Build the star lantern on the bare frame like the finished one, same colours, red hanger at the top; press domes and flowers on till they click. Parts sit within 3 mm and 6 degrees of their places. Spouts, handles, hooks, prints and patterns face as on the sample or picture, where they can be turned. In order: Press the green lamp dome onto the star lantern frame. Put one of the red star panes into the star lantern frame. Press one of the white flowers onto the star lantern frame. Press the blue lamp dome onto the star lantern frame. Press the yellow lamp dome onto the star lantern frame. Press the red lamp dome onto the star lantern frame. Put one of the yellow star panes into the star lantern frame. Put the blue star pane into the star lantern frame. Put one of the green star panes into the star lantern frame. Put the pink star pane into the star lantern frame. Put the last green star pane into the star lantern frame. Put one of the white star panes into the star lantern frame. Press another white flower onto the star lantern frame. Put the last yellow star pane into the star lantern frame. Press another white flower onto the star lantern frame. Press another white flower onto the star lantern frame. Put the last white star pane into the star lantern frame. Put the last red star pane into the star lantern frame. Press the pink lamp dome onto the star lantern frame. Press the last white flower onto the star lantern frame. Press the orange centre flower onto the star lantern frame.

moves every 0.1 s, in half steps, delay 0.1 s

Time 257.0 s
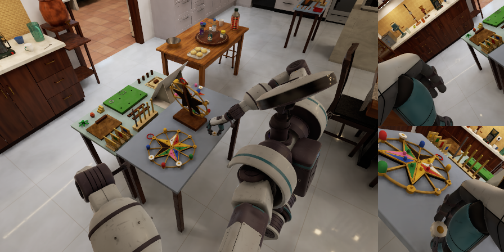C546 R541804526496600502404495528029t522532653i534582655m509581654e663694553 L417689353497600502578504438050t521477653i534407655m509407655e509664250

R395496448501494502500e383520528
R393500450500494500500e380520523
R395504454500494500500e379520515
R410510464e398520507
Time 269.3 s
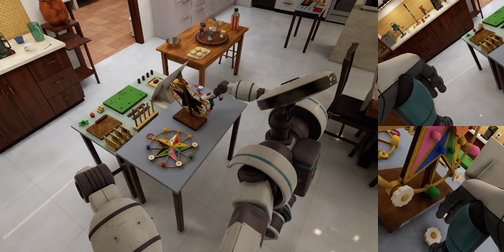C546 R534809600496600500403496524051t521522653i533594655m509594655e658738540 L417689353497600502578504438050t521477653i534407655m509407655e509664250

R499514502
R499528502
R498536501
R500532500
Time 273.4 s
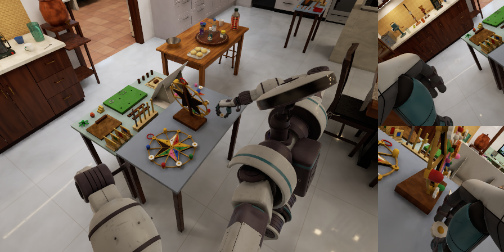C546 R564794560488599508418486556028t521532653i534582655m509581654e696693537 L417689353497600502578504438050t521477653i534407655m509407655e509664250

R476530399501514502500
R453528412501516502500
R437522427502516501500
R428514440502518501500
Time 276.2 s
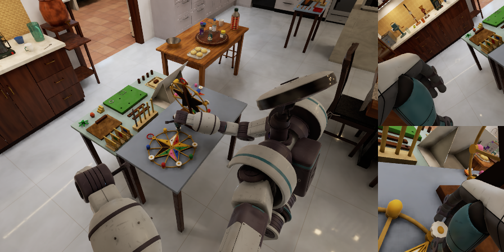C546 R479811549500600503492497600029t521532653i534582655m509581654e595777505 L417689353497600502578504438050t521477653i534407655m509407655e509664250

R502508499
R500508500
R500508500
R498508501
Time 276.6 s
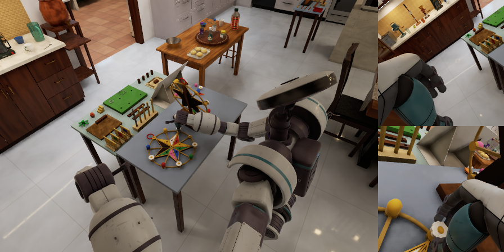C546 R479812549499600503492497600029t521532653i534582655m509581654e595778505 L417689353497600502578504438050t521477653i534407655m509407655e509664250

R500508500
R500506500
hold
hold
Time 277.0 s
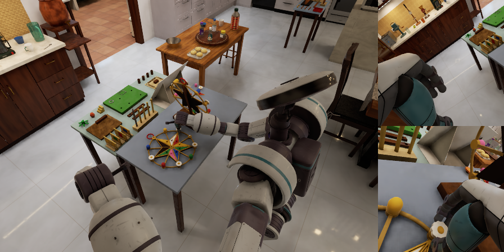C546 R479814549499600503492497600029t521532653i534582655m509581654e595778505 L417689353497600502578504438050t521477653i534407655m509407655e509664250

hold
R500504500
R500506500
R500510500
R500510500
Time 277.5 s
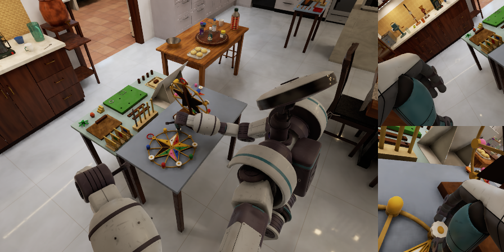C546 R479814549499600503492497600029t521532653i534582655m509581654e595778504 L417689353497600502578504438050t521477653i534407655m509407655e509664250

R500512500
R500516500
R500520500
R500522500
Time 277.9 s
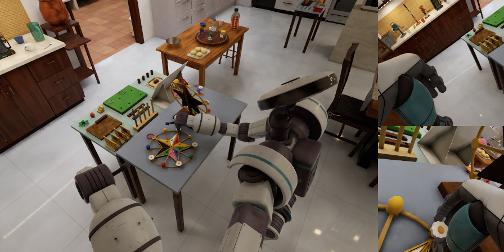C546 R479815549499600503492497600028t521532653i534581655m509581654e595778504 L417689353497600502578504438050t521477653i534407655m509407655e509664250

R500522500
R499502502m499488495
hold
R499504502
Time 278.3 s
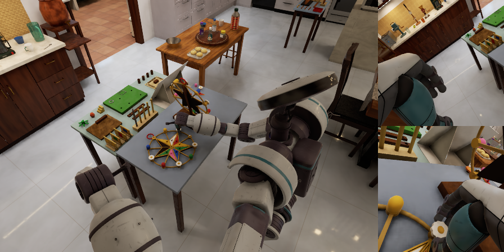C546 R479815549499600503492497600028t521532653i534581655m508581653e595778504 L417689353497600502578504438050t521477653i534407655m509407655e509664250

L500498500
hold
hold
R500504500t503522494i499489497m500491497
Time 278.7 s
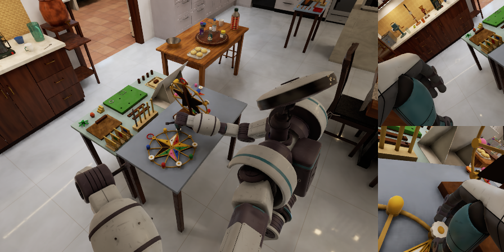C546 R479815549499600503492497600028t521532653i534581655m508581653e595778504 L417689353497600502578504438050t521477653i534407655m509407655e509664250

Rt501508498i500496499m500497499
Rt500499500i500501500m500501500
hold
Ri499501500
Rt500499500m500501500
Rt500498500i500503500m500503500
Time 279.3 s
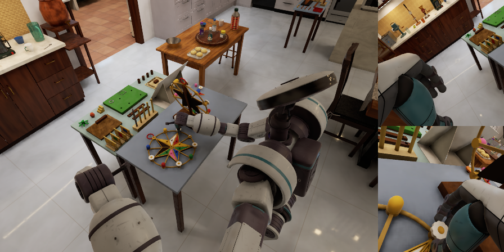C546 R479815549499600503492497600033t521529653i534584655m508583654e595778504 L417689353497600502578504438050t521477653i534407655m509407655e509664250

Rt500494500i500508500m500508500
Rt501494500i500509500m501509501
Rt501497500i500505500m501505501
Ri500501500
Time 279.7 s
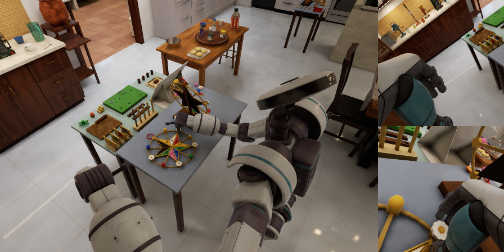C546 R479815549499600503492497600047t521524653i534592655m509591655e595778504 L417689353497600502578504438050t521477653i534407655m509407655e509664250

Ri500499500
R500498500t501501500
R501488498
R504474493
R520460484498498501500
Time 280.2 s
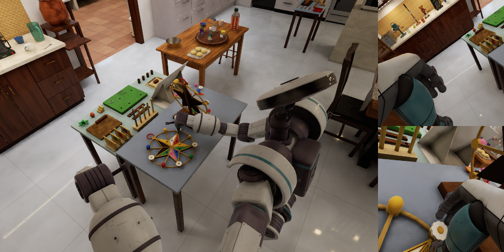C546 R479812549499600503492497600046t522525653i534591655m509591655e595778504 L417689353497600502578504438050t521477653i534407655m509407655e509664250

R541454471496494499500
R567460457493490498500e563510508
R587468447491486498500e583514507
R598478444491486498500e595514503
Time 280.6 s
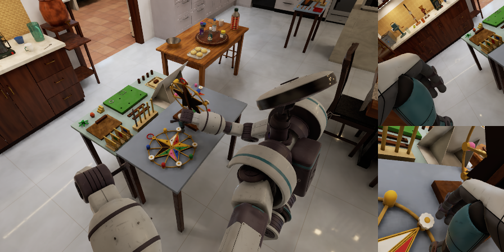C546 R491804541499600499486501599046t522525653i534591655m509591655e607780506 L417689353497600502578504438050t521477653i534407655m509407655e509664250

R603486445489484497500e599512502
R602488451489484497500e601508502
R605492454488484495500e604502500
R610496461490484495500e609494501
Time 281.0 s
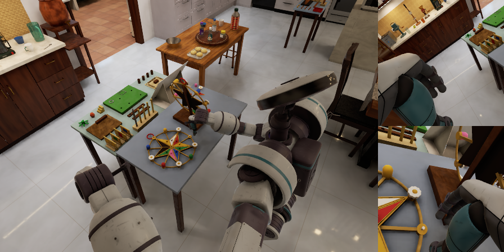C546 R512801530501600492475507597046t522525653i534591655m509591655e628782506 L417689353497600502578504438050t521477653i534407655m509407655e509664250

R612496469490482495500e616486503
R615500481488482495500e623476507
R615500493488480495500t500501500i500498500m500498500
R614500512490480495500t500504500i500494500m500495500
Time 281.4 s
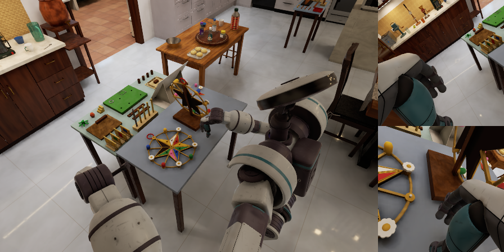C546 R535801526505599486463514592045t522525653i534591655m509591655e653777507 L417689353497600503578504438050t521477653i534407655m509407655e509664250

R612502527492478494500t500508500i500491500m500492500
R603500547492476494500t500510500i500494500m500495500
R595500561493474496500t500503500i500495500m500495500
R578498579495474497500t500503500
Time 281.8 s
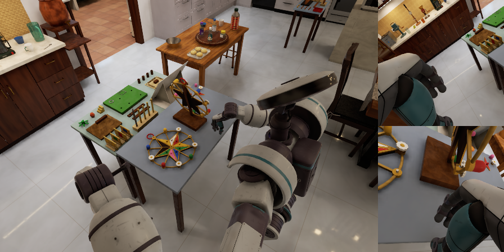C546 R557801534510598483449520583028t522534653i534582655m509583655e678763511 L417689353497600503578504438050t521477653i534407655m509407655e509664250

R563496592497472497500i500497499m500498499
R541492605499472498500t501511497i499494498m500495498
R525490612500472500500t500501500i500499500m500499500
R504490613503472503500t500504499i500499500m500498500
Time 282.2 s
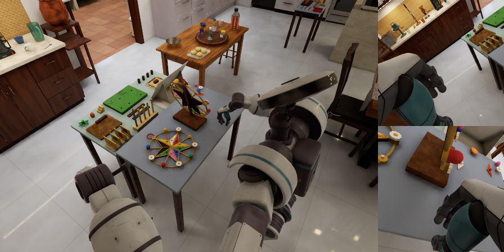C546 R567799555515598484433522571018t522540652i533577654m509579653e688748518 L417689353497600502578504438050t521477653i534407655m509407655e509664250

R489492612504472505500t501512497i499494499m500494498
R472496609506474505500t499499500i500501500m500500501
R458498606506476507500t499493502i501504501m500503501
R442502599507480508500
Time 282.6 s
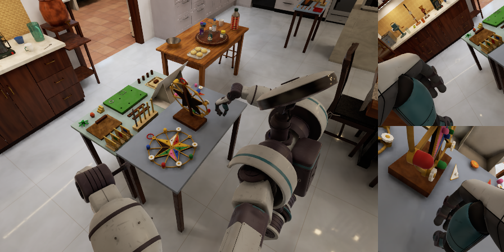C546 R562798577514598489420518558017t522540652i533578654m509578654e681744526 L417689353497600502578504438050t521477653i534407655m509407655e509664250

R431506591507482508500
R422510583507482508500
R416512577507484508500
R410516570507486510500
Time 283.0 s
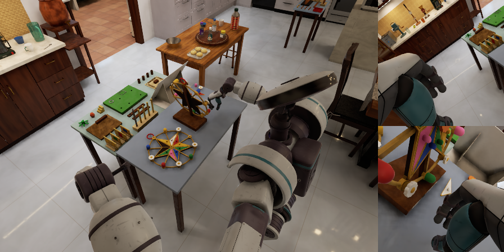C546 R547800595510599494413511548024t521536653i534580655m509580654e663749532 L417689353497600502578504438050t521477653i534407655m509407655e509664250

R407518565507486510500
R405520559505488511500
R402522558505488511500
R401524554507490510500
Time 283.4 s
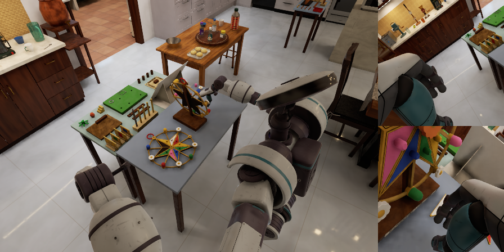C546 R528803609503600497408504540024t521536653i534580655m509580654e641753535 L417689353497600502578504438050t521477653i534407655m509407655e509664250

R404526549507492510500
R421524536505494509500
R444522523504494505500
R469514509
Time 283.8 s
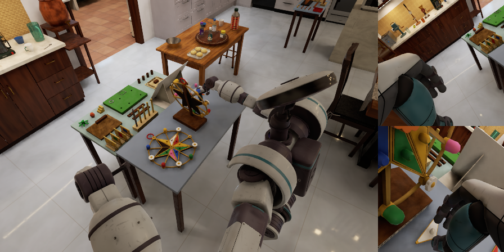C546 R512808617497600500406498534024t521536653i534580655m509580654e622753536 L416689353497600502578504438050t521477653i534407655m509407655e509664250

R488506501502500501500
hold
hold
hold
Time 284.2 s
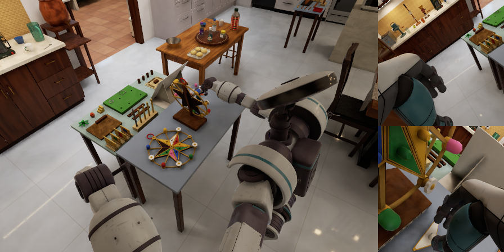C546 R510809617497600501406497534024t521536653i534580655m509580654e621753536 L417689353497600502578504438050t521477653i534407655m509407655e509664250

hold
R500514500
R500528500
R501536498
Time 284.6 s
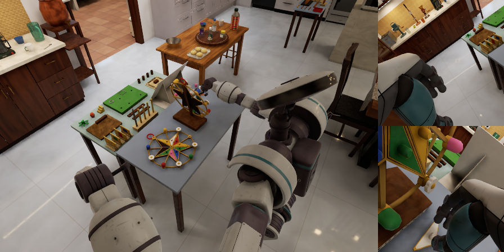C546 R510812617497600501406497534024t521536653i534580655m509580654e620754535 L417689353497600502578504438050t521477653i534407655m509407655e509664250

R499532498
R500526500
R500520500
R500510500
